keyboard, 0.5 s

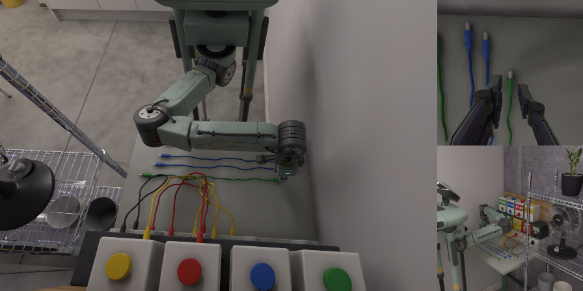R 198 730 260, 13 99 -1, -4 0 -100, 22. Base. Camera 802, -2 89 45, 100 2 0

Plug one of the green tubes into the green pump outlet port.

> a19 f34 w1
